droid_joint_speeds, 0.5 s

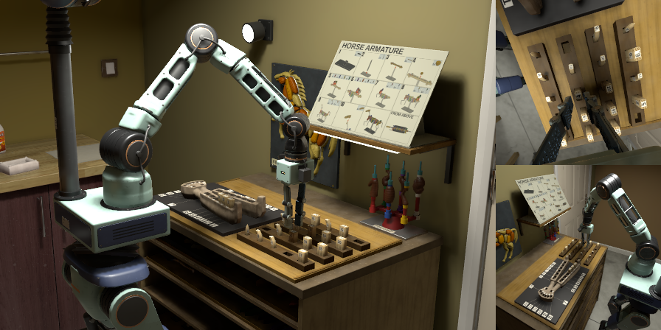R joints -8 38 -40 108 34 47 37, 461 -189 96, 0 0 -100, 100 4 0, 28. Torso joints 407. Base. Camera -711 -1538 767, 57 77 -27, 80 -60 1

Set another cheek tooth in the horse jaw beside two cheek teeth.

[0.02, 0.03, 0.02, 0.00, 0.02, -0.03, -0.02, 0.80, 0.000, 0.000, 0.000, 0.000]
